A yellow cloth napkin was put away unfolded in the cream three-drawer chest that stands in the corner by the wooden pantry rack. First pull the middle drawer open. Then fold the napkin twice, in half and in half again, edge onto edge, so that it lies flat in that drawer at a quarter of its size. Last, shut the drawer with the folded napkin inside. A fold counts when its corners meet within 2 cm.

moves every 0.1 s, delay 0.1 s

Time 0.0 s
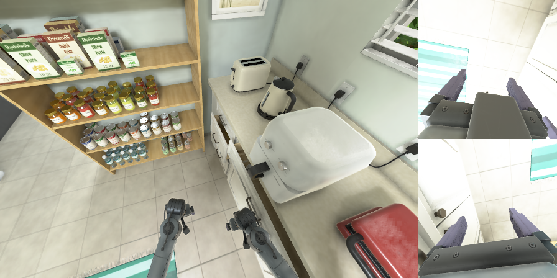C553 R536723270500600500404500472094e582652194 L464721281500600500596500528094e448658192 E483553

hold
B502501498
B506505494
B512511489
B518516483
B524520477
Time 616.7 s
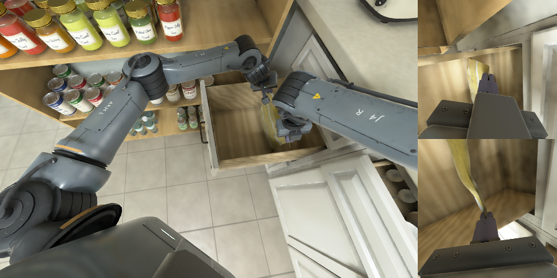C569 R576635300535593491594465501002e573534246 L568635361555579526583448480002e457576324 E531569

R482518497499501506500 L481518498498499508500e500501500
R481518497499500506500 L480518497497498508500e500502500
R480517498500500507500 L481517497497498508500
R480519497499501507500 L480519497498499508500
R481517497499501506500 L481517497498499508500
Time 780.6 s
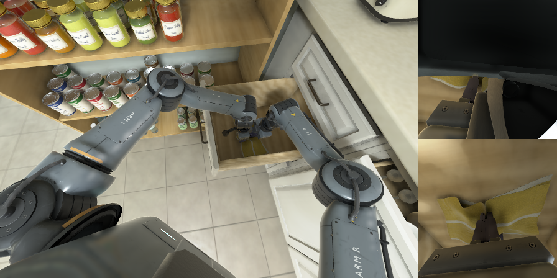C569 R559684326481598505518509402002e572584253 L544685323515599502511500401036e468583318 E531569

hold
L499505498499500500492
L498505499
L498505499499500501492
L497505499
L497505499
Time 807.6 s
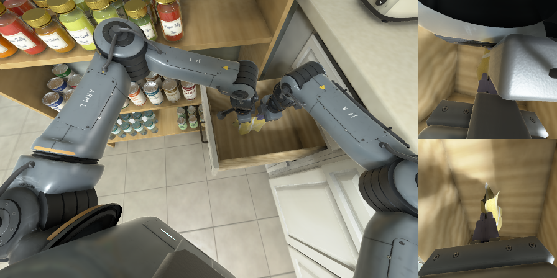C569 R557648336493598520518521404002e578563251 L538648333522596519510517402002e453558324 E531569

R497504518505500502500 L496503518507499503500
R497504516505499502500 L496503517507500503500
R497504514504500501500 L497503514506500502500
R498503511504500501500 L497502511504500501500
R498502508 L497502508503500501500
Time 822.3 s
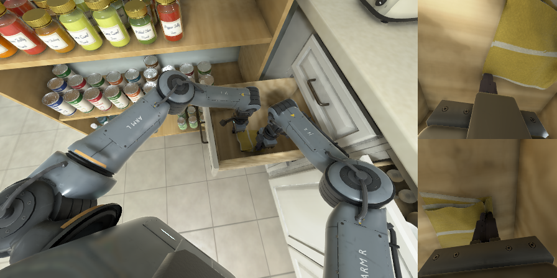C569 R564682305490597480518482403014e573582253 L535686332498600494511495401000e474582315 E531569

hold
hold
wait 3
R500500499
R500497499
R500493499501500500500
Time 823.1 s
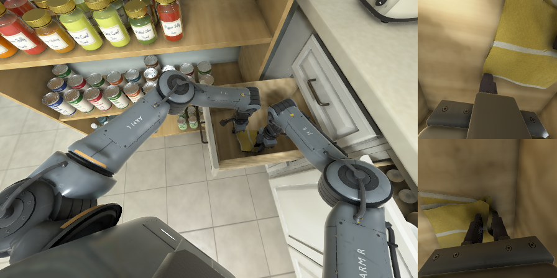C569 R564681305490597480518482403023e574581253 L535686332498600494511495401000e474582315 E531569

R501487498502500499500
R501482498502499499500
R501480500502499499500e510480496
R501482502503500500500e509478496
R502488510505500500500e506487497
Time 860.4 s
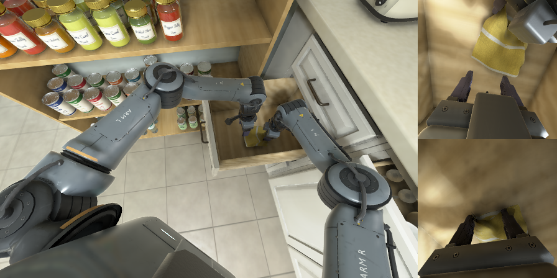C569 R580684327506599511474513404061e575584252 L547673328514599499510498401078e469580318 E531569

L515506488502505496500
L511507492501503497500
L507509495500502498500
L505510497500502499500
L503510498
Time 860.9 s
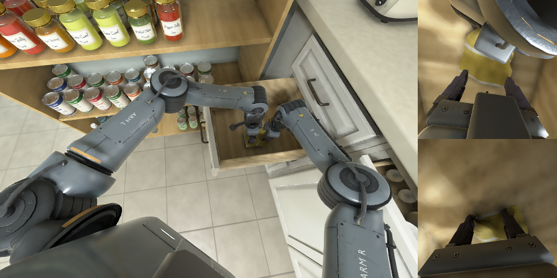C569 R580684327506599511474513404061e575584252 L554677323520598500503499400085e472583316 E531569

L501510499
L499511499
L499511500
L499510500
L499510500e501502498
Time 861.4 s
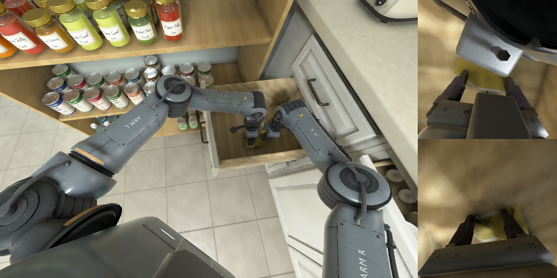C569 R580684327506599511474513404061e575584252 L555682323520598500502499400084e473586315 E531569

L499509499
L500507499
hold
L499504499
hold
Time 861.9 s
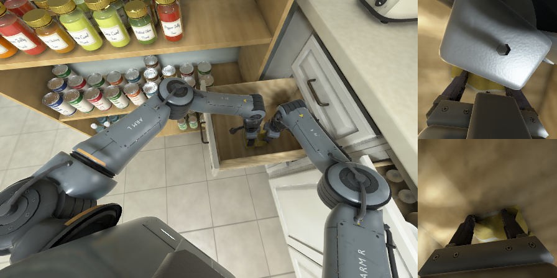C569 R580684328506599512474513404061e575584252 L555685323520598499502499400084e474587314 E531569

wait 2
R499505500501500499494
hold
R498504498501500499490
R498504497
R498503496500500500490
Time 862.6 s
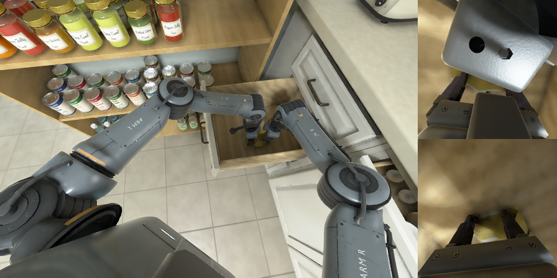C569 R579684327506599511474512404051e575584252 L555685323520598499502498400084e474587314 E531569

R498502496499500500493
R498501496499500500490
R498500495
R499500495499500500493
R499499496
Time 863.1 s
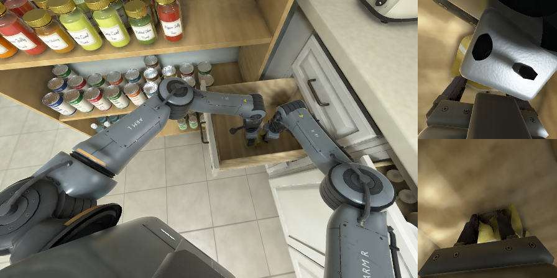C569 R579684325506599509474511404034e576584252 L555685323520598499502499400084e474587314 E531569

R498499496499500500500
R499499496
R499500497499500501500
R499500498
hold
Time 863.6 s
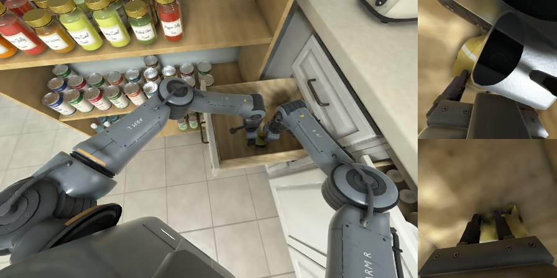C569 R578684324505600508474509404034e577583251 L555685323520598499502499400084e474587314 E531569

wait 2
R500500499499500500490
R500499499499500500490
R499499500499500500490
R500498499
R499498499499500500500
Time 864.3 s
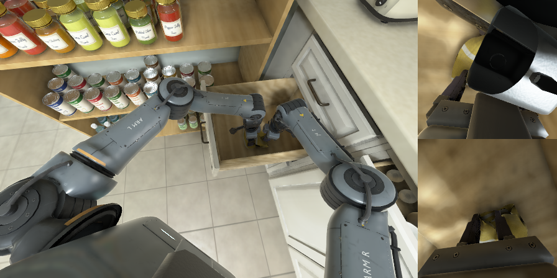C569 R578683324505600507474508404028e575583252 L555685323520598499502499400084e474587314 E531569

R500498499499500500496
R499499499498500501500
R500499498
R499499497499500500500
R500499496498500500500
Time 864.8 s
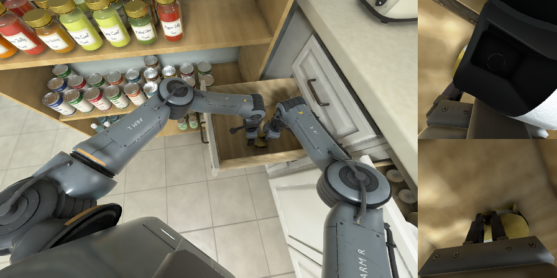C569 R578682324504600504474505404020e574583253 L555685323520598499502499400085e474587314 E531569

R499500496
R498501495498500501500
R499500495
R499500497499501500500
R500500498
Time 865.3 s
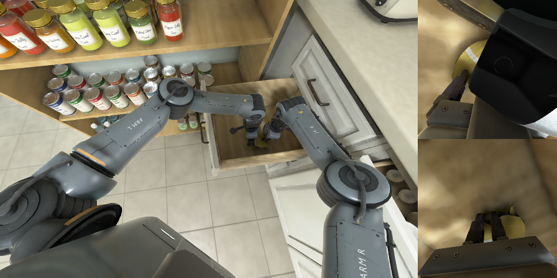C569 R577682322503600501474502404020e574583253 L555685323520598499502499400084e474587314 E531569

hold
hold
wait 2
R500502499499500500500
R499503499498500501500
R499505498496500501500
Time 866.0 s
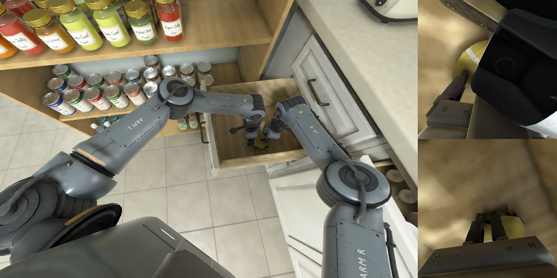C569 R577682322503600500473501404020e572584254 L555685323520598499502499400084e474587314 E531569

R499505497496500501500
R499506498496500501500
R500506498496500501500e471511508
R498506499497500501500e477510505
R500505500498500500500e480511503
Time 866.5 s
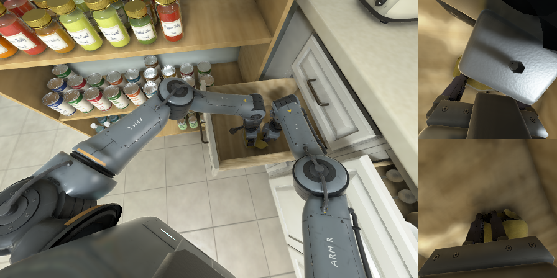C569 R577685321501600493473493404020e558589258 L555685323520598499502499400085e474587314 E531569

R500504500
R499505499499500500507
hold
R499505497499500500515
R498504496e503499500
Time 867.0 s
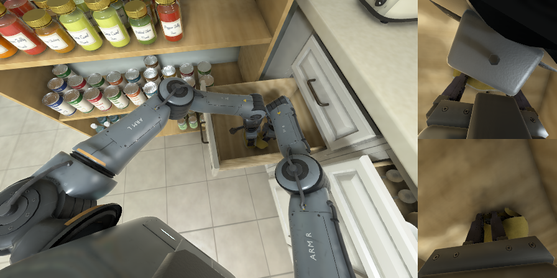C569 R577685322500600491473492404019e554591258 L555685323520598499502499400085e474587314 E531569

R498504496499500500500e503498500
hold
R499505497499500500507
hold
R498505496499500500507
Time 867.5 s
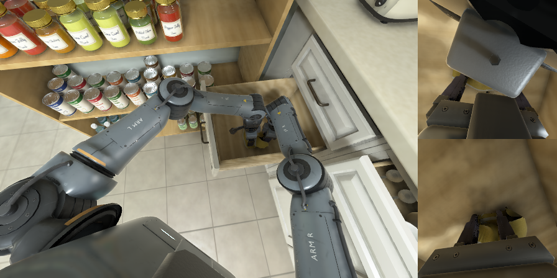C569 R577685322500600491473491404040e555590258 L555685323520598499502499400085e474587314 E531569

hold
R499505496500500500507
R498505495
R498504495499500500506
hold
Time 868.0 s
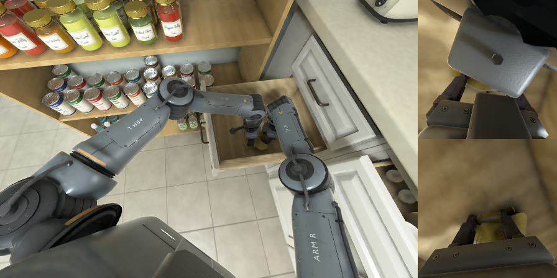C569 R577685321500600491473492404059e556590258 L555685323520598499502499400085e474587314 E531569

hold
hold
R498503495
hold
hold
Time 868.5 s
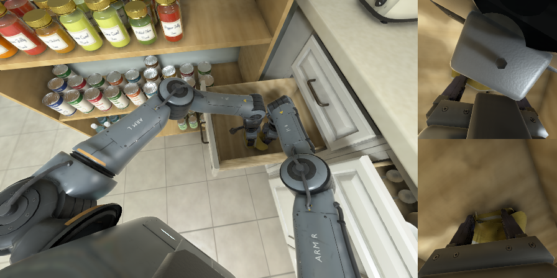C569 R577685321500600491473492404059e557589258 L555685323520598499502499400085e474587314 E531569

hold
L499504498
L499504496
L498503494
L498503492
L499503491
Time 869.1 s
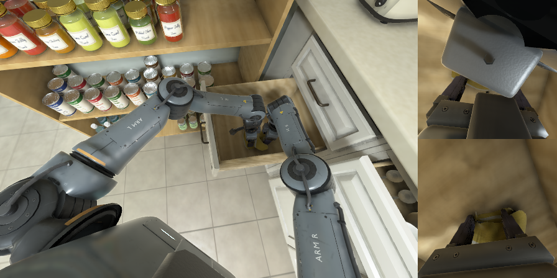C569 R577685321500600491473492404059e557589258 L555685322520598499502499400084e473587314 E531569

L499503490501500500500
L498503491
L498503491
L497503491
L496503491
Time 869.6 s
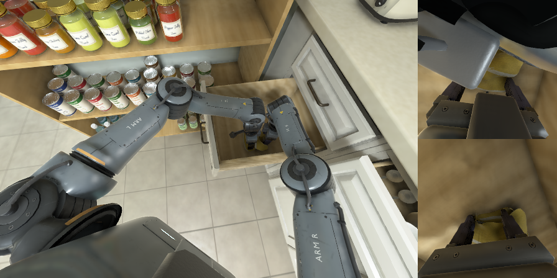C569 R577685321500600491473492404059e557589258 L554685317521598500502499400084e472587314 E531569

L496503492500500501500
L496503492
L496503493
L496503494501500501500
hold
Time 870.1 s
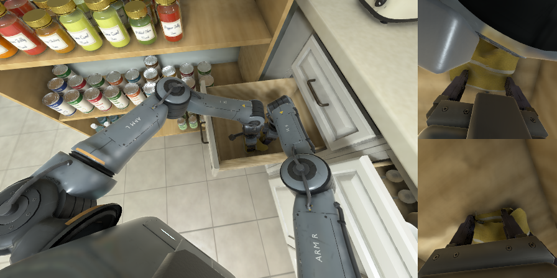C569 R577685321500600491473492404059e557589258 L553685315519598500502499400084e472588315 E531569

hold
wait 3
L497503498
L496503498500500501500
L494503497
L492503497501500502500
